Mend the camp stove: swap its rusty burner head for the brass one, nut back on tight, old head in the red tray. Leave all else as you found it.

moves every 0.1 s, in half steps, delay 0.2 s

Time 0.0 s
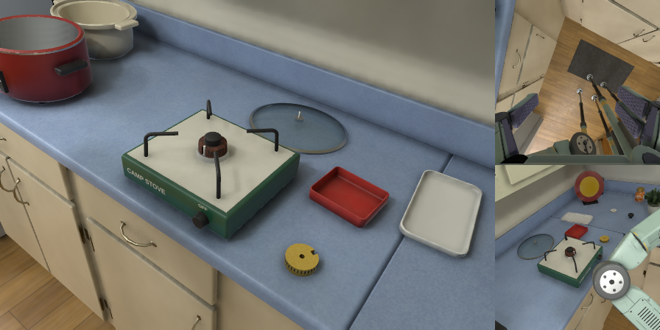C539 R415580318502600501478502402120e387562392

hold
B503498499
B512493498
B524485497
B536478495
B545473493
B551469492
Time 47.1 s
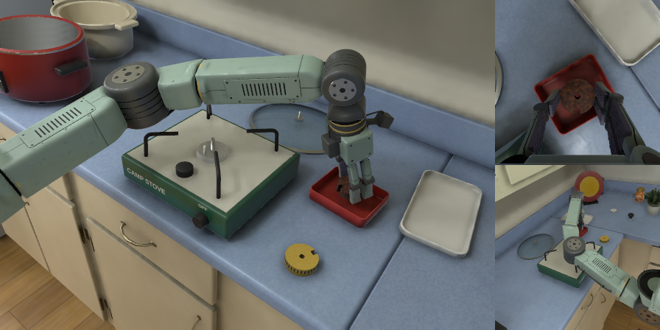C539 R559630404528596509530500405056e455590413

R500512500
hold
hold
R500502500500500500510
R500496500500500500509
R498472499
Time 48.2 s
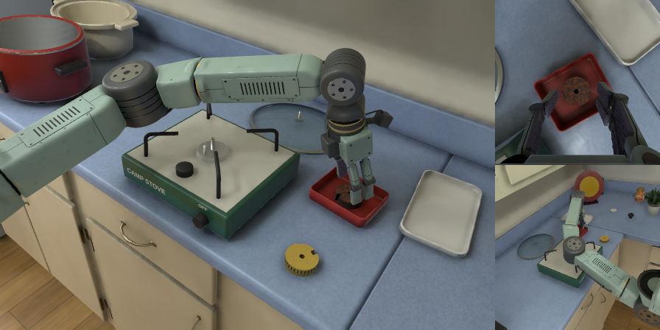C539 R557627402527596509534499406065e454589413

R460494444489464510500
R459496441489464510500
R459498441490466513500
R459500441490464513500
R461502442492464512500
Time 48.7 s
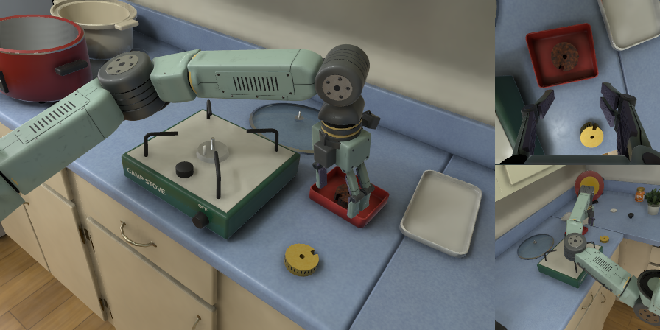C539 R547623387518598506561494421078e454585412

R458502443492464512500
R457502440492464512500e507502494
R460504444492464512500
R466510451495472511500
R473512463497480507500
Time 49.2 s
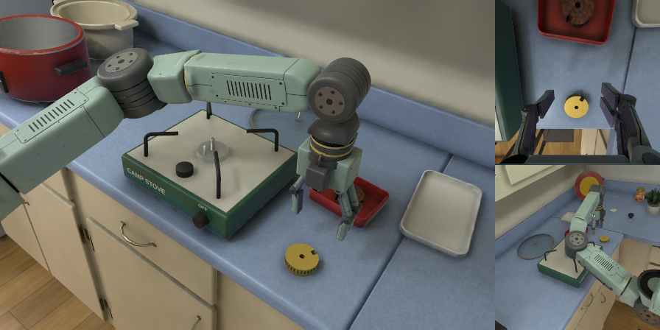C539 R536623372506600502584496446078e454583410

R484510477497488505500
hold
hold
R500500500
R500504500
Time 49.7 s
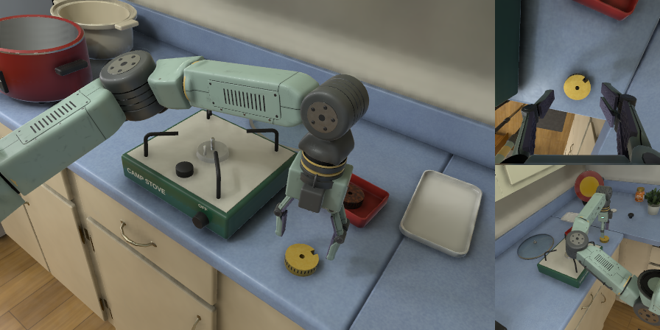C539 R531625363500600500592500460078e455584409

R498528499
R498550499
R498556499
R500544500
R500524500
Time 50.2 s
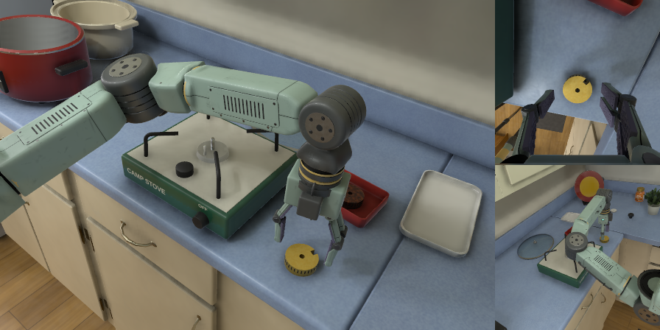C539 R530630363500600500592500460078e455586411

hold
hold
R500500500500500500460
R500500500500500500460
R500500500500500500460
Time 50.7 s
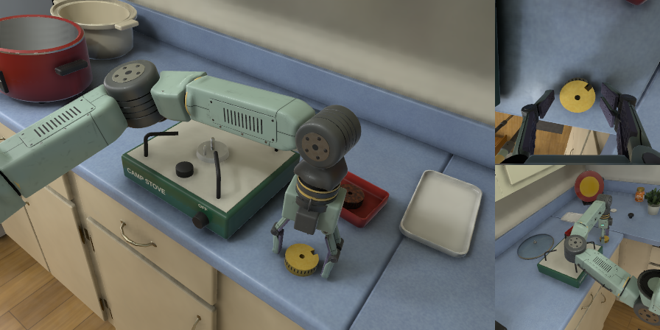C539 R530636363500600500592500460078e455589412

R500500500500500500460
R500500500500500500460
R500500500500500500460
R500500500500500500490
R500500500500500500490
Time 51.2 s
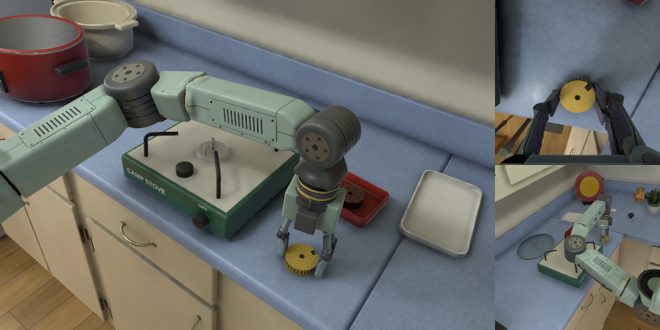C539 R530636363500600500592500460057e455589412

R500500500500500500490
hold
hold
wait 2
R500474500500506500500
R499446502500518500500
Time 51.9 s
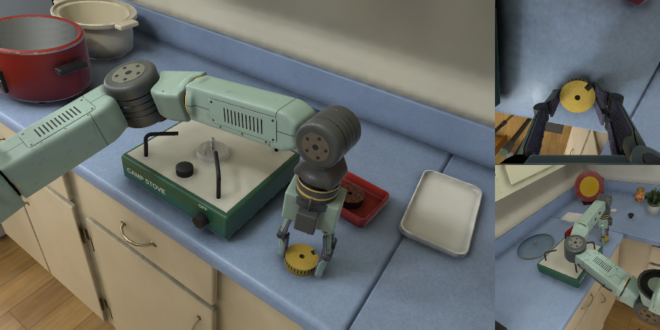C539 R530636363500600500592500460056e455589412

R496420505501540498500
R490412511501562498500
R484410519500574500500
R479412530502576501500
R471422539502574501500
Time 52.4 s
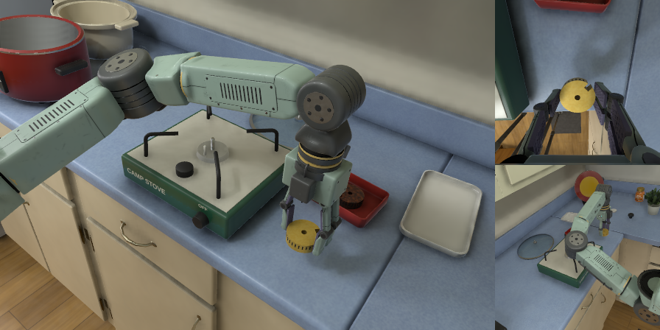C539 R529619365501600500573499431056e454583410

R465428546500576500500
R459440556499576502500e456472524
R452450564502576501500
R448464568502576501500e445482534
R447474570500576500500e441488536
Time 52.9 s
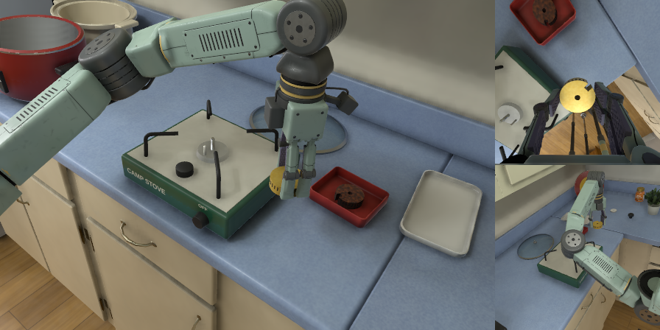C539 R520601377500600500513500401056e447576413

R446482574499576502500e436496538
R443488575500576500500e435494536
R442496577502578501500e430500536
R444500573502576501500e431496530
R443506575501576503500e434504529
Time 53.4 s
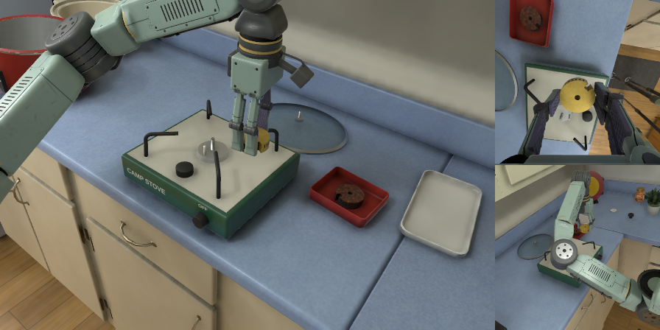C539 R506595396501600500447500415056e431573423

R446510572499574502500e429502524
R450526569500576500500e428504522
R455540558502572501500e435512521
R471548539502554501500e458524520
R487544518500532500500e480526515
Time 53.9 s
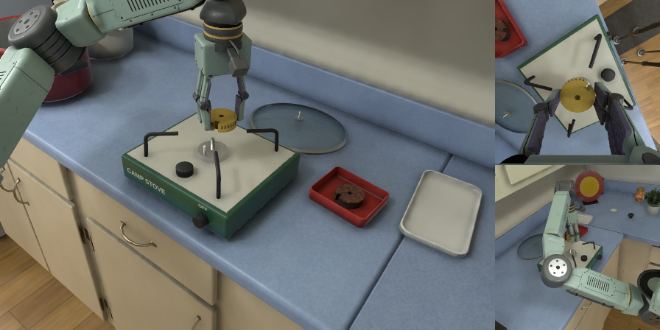C539 R491599414501600500405500468056e412574430

R497530505500514500500e490512507
R500516500e494496499
Re496492498
hold
hold
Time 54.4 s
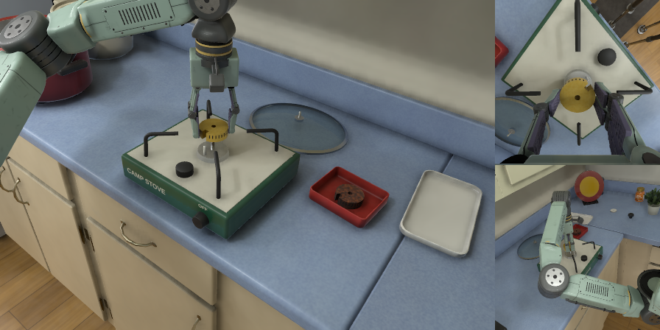C539 R489608418500600500401500488056e405578433

hold
R496500498
R495500497
R496502498
R500504500
R500512500
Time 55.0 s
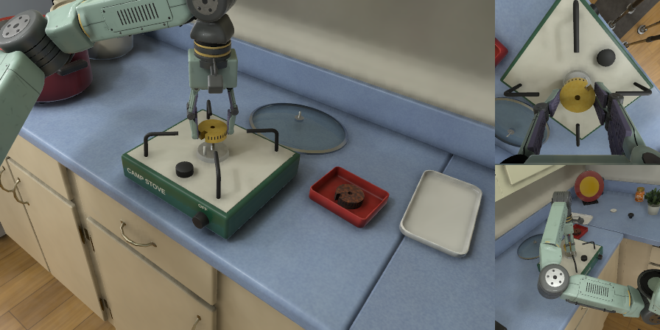C539 R488608418500600500401500488056e405578433

R500516500
R499512502
hold
hold
hold
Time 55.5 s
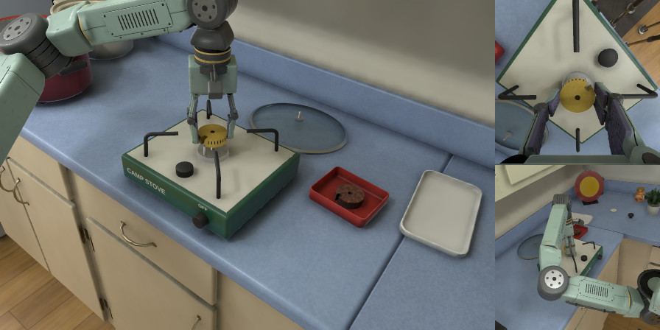C539 R488611418500600500401500488056e404579434

hold
R500508500
R500518500
R500522500
R500522500
R500518500
R500516500
hold
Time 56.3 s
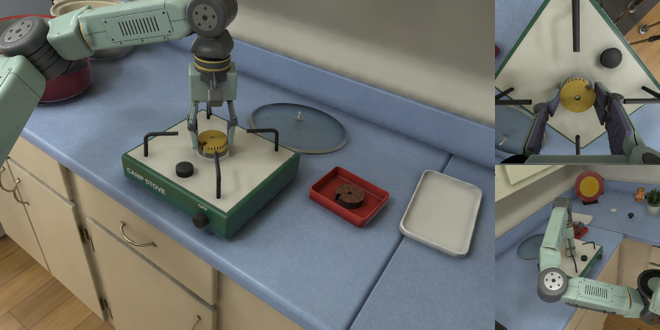C539 R488615418500600500401500488056e404581435

hold
R500500500500500500510
R500496500500498500500
R500478500500494500500
R498460499500488500486
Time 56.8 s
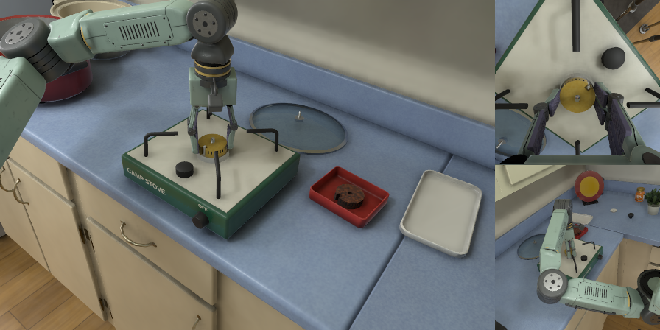C539 R488617418500600500401500488057e403582435

R498450499500478500500
R497450496500468500500
R489460486500462500500
R480472473500460500500
R472488465500462500500
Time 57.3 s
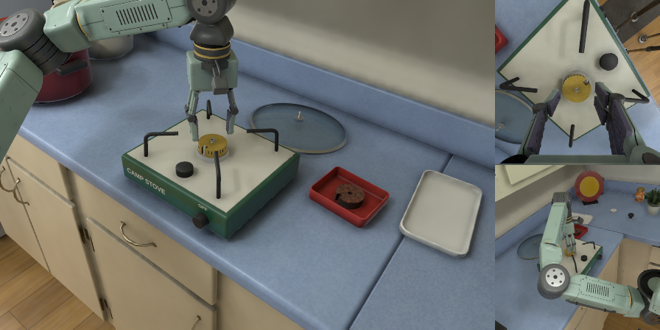C539 R488607418500600500404500473055e404576433

R470496460500460500500
R468500459500460500500
R468502459498462499500
R471512462497462501500
R476524467499464502500e486512507
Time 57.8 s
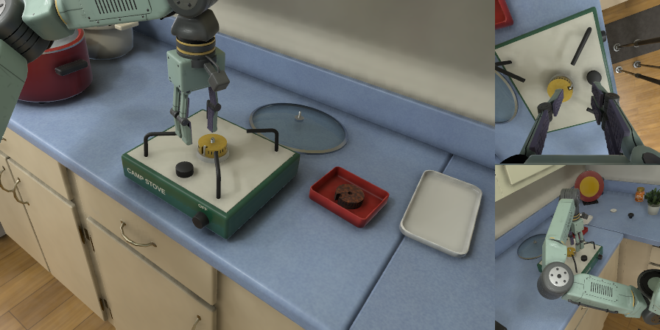C539 R481604408500600501420501440048e397569430

R485534480499474502500e496526514
R494536493498484499500e497524512
R498524499500492500500
R500510500
hold
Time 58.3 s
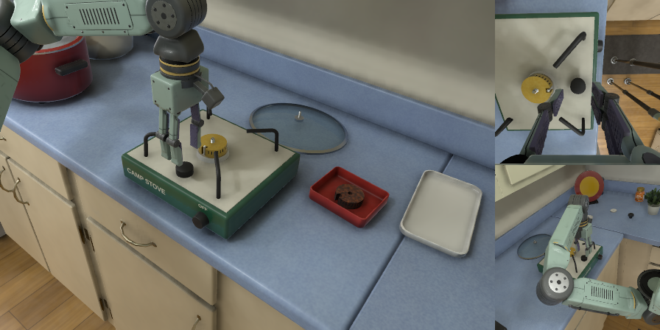C539 R476610402500600500439500421048e393571431

hold
R501518498
R501534498
R501540498
R500534500
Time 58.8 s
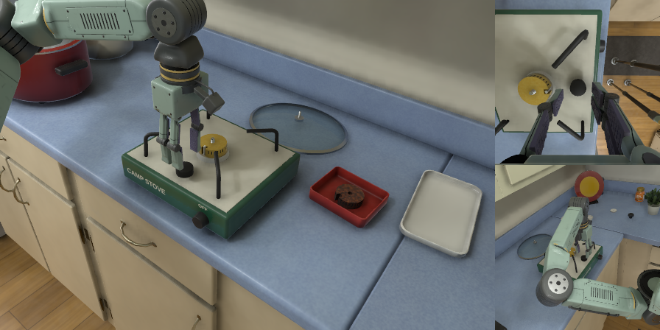C539 R476612401500600500439500420048e393572432

R500522500
hold
R500500500
R500498500500500500460
R500500500500500500460
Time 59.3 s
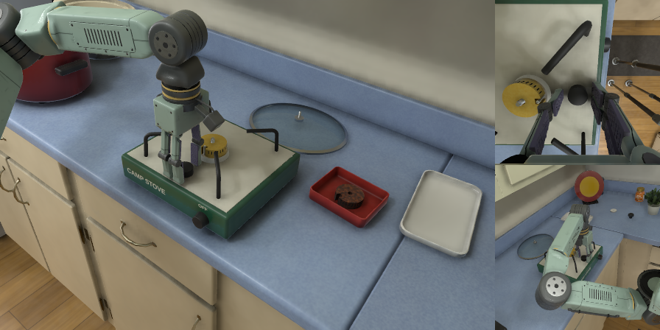C539 R476619401500600500439500420048e393575433

R500500500500500500460
R500500500500500500460
R500500500500500500465
hold
hold
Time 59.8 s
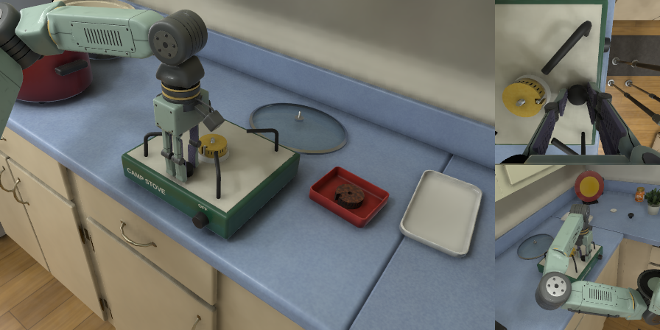C539 R476619401500600500439500421033e393575433

hold
hold
hold
R500474500500494500500
R500450500500486500500
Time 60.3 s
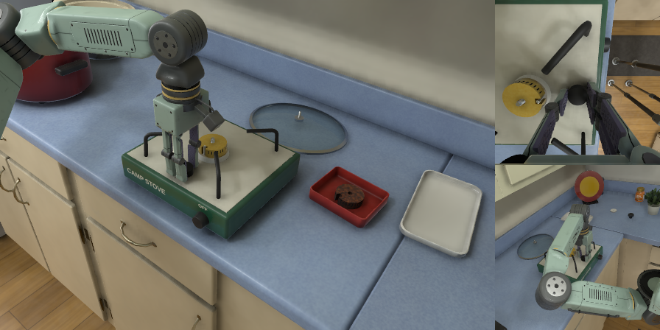C539 R476619401500600500439500421032e393575433

R500446500500460500500e500470487
R503460504500434500500e504482491
R509470513498420499500e507490494
R515478520500420500500e512496497
R518486524500420500500e510488493
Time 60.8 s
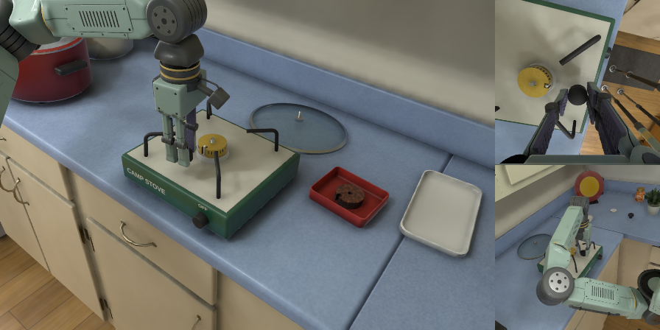C539 R476610402500600500463500407032e393570431

R519492525500420500500e512498499
R520496527500420500500e510496498
R520500529500420500500e513502500
R520500529500418500500e513502500
R520500527500418500500e512498499
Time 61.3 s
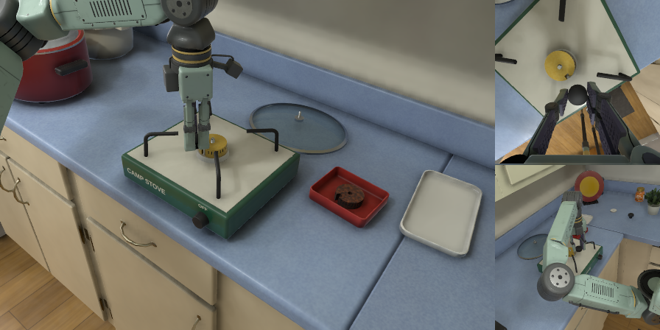C539 R481606408500600500535500406032e396569430

R522500528502418501500e517504501
R520500527503420499500e513500500
R518506524500430500500
R514506518500448500500e507500499
R507506510500472500500e508516506
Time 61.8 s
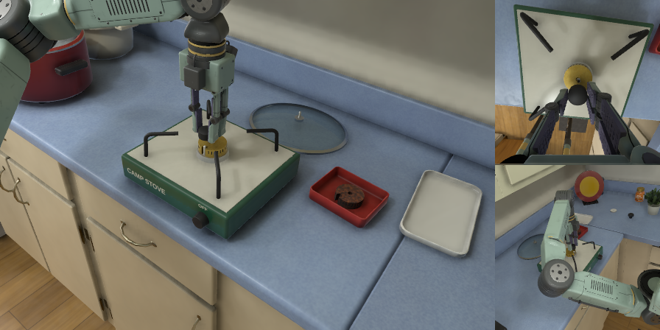C539 R486606415500600500589500455032e400569430

R503506504501490498500e507522510
hold
R500502500
hold
hold
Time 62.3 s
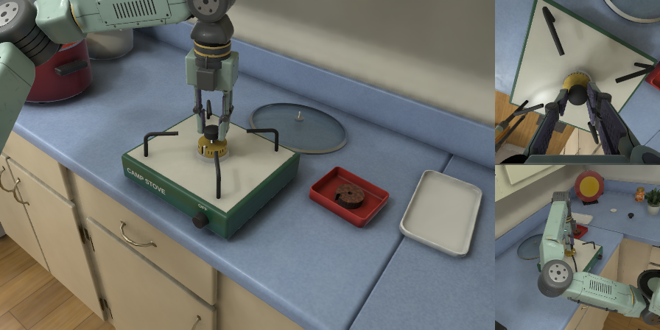C539 R488608418500600500598500479032e402571431

R500504500
R499508502
R501512503
R501510503
R500510500
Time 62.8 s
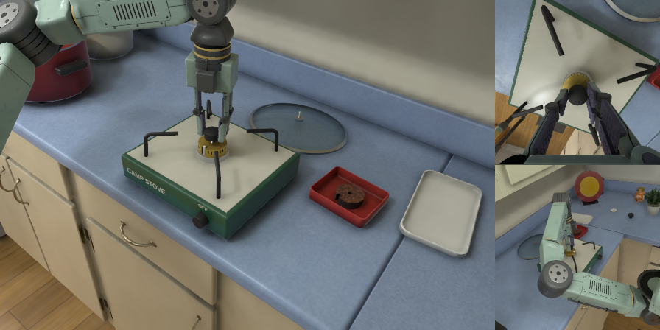C539 R488609418500600500598500478032e402572431

R498510499500508500500
R500508500500546500500
R500504500500586500500
R498504499500610500500
R498504499500614500500
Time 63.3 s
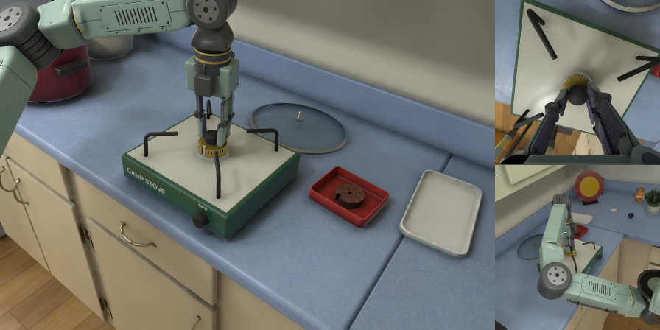C539 R488611418500600500591500458032e402574432

R498504499500616500500e506514505
R498504499499614502500e502504501
R498504499502614501500e496494498
R497504501502616501500
R497504501502616501500e496498500
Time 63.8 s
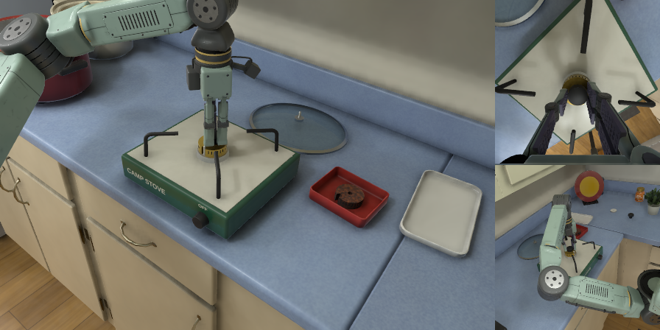C539 R489611418501600500514500401032e404579434

R497504501501614503500
R497504501502614501500e496494498
R496504503502614501500e497500501
R496504503502614501500e496498500
R496504503502616501500e497502501
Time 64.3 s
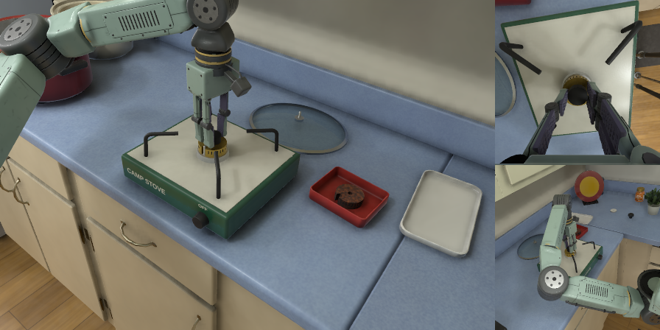C539 R488611418501600500422500437032e404579434

R498504504502616501500e496496498
R498504504500614500500e500500500
R498504504500614500500e501506503
R498504504502614501500e500500500
R498504504502614501500e500500500
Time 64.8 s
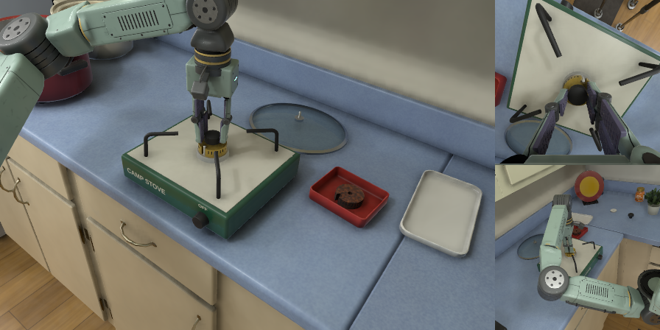C539 R488611418500600500406500534032e404579434

R500504504502612501500e496496498
R501504503502614501500
R501504503500608500500e508520506
R501504503500572500500
hold
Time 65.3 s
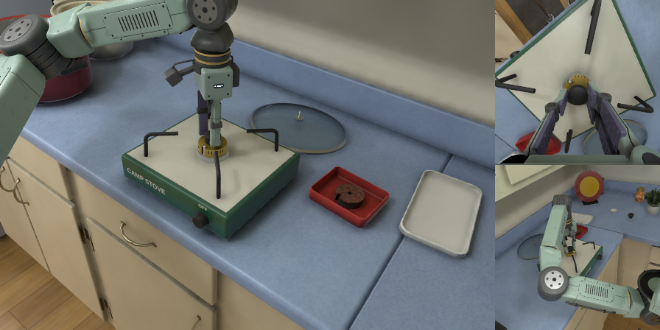C539 R488611418500600500479500598032e404580434

hold
hold
R501504503503502499510
R501504503501502498509
R502502501500500500500
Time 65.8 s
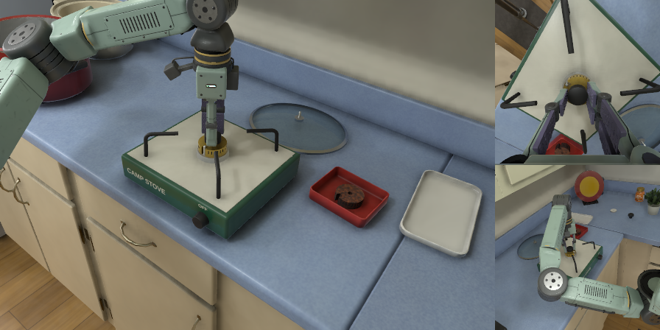C539 R488611418500600500500500600032e405582435

hold
R501498498500476500500
R500500500500432500500
R498500499500400500500
R498500499500388500500
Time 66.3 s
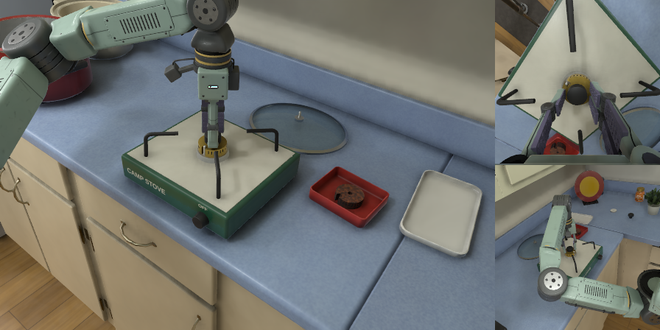C539 R488612418500600500488500599041e405582435

R500498500500388500500
R502500501500386500500e486456482
R500500500500386500500e489468486
R498500499500386500500e494488495
R500500500498388499500e496498498
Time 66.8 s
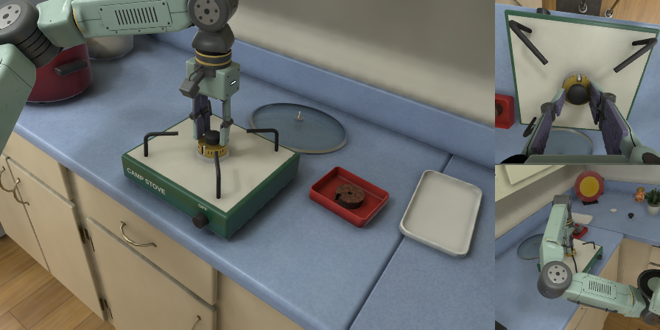C539 R488612418500600500409500542041e402573431

R500500500498388499500e498498499
R499500502500386500500e501506503
R500500500500386500500e500500500
R500500500500386500500e502502501
R500498500500386500500e499494497
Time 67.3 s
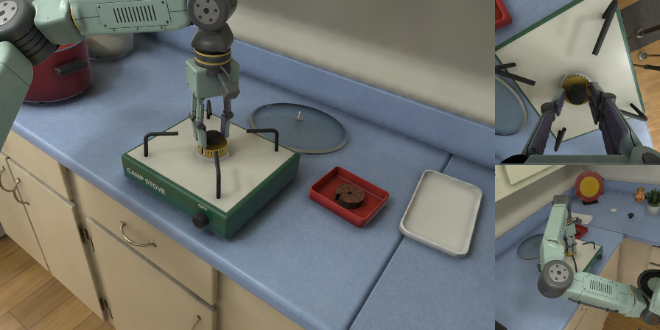C539 R488612418500600500417500445041e401571431

R500500500500386500500e500500500
R500500500500386500500e500498500
R500500500500386500500e503508504
R500500500500388500500e498498499
R500500500500388500500e500502500
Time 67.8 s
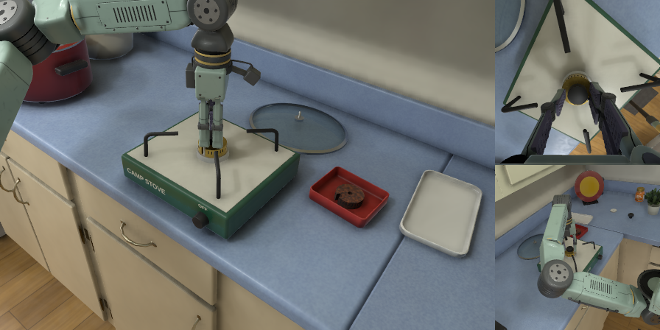C539 R488611418500600500504500400041e401571431

R500498500500386500500e497492496
R500500500500388500500e500500500
R500500500500386500500e501504503
R500500500500386500500e501506503
R500500500500388500500e498498499
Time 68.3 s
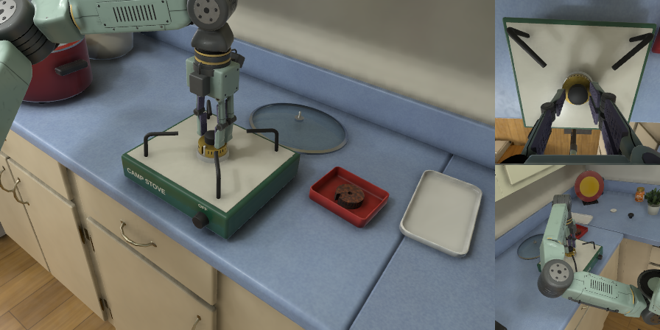C539 R488611418500600500587500452041e401570430

R500500500500388500500e498498499
R500500500500388500500e498496499
R500500500500388500500e498498499
R500500500500388500500
R500500500498412499500
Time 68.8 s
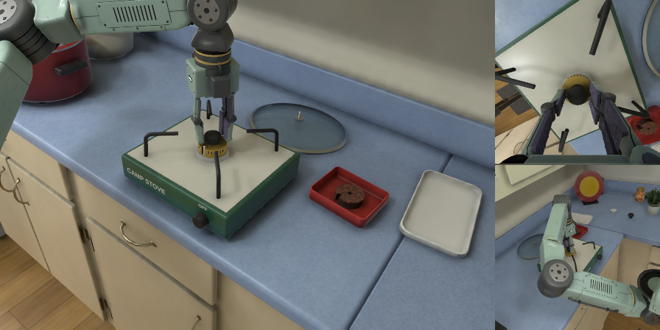C539 R488611418500600500587500549041e401570430

R500498500500452500500
R500500500500486500500
hold
R500500500500502500460
hold
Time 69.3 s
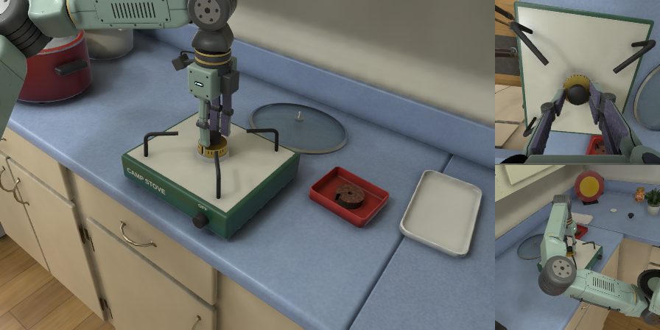C539 R488611418500600500552500586041e400566428

hold
hold
hold
hold
hold
